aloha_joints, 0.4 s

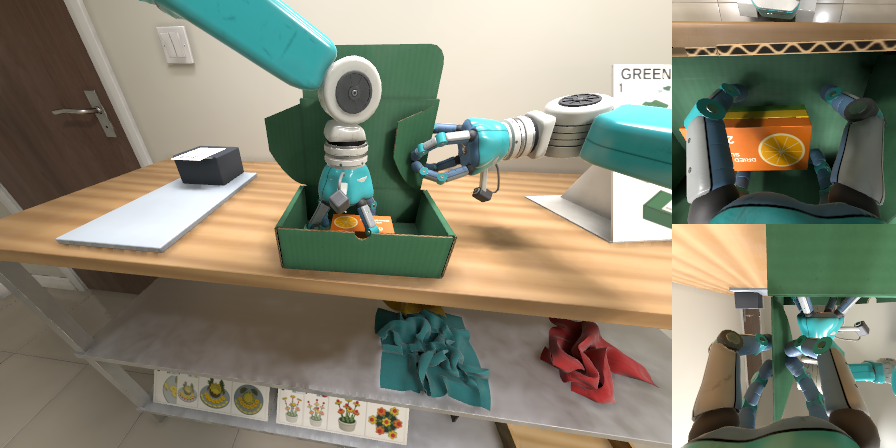R joints 53 23 -32 56 118 -71 -126, 555 -32 130, -8 96 -26, -73 12 68, 19, tips 0 -21 119, 10 0 118, 0 11 117, -23 0 119. L joints 93 26 -105 80 102 -59 28, 479 70 14, 1 0 -100, -77 64 -1, 100, tips 0 57 123, 57 0 123, 0 -57 123, -56 0 123. Torso joints 479. Base. Head 12 32. Camera 164 19 235, 83 18 -53, 21 -98 0
[1.631, 0.457, -1.841, 1.400, 1.772, -1.034, 0.491, 0.79, 0.000, 0.057, 0.123, 0.057, 0.000, 0.123, 0.000, -0.057, 0.123, -0.056, 0.000, 0.123, 0.933, 0.397, -0.563, 0.974, 2.052, -1.242, -2.203, 0.15, 0.000, -0.021, 0.119, 0.010, 0.000, 0.118, 0.000, 0.011, 0.117, -0.023, 0.000, 0.119, 0.479, 0.000, 0.000, 0.000, 0.208, 0.554]

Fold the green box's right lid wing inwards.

[1.622, 0.444, -1.850, 1.393, 1.764, -1.027, 0.497, 0.79, 0.000, 0.056, 0.123, 0.061, 0.000, 0.123, 0.000, -0.057, 0.123, -0.053, 0.000, 0.124, 0.911, 0.476, -0.559, 1.004, 2.102, -1.284, -2.214, 0.12, 0.000, -0.018, 0.118, 0.009, 0.000, 0.117, 0.000, 0.010, 0.116, -0.021, 0.000, 0.119, 0.478, 0.000, 0.000, 0.000, 0.208, 0.554]
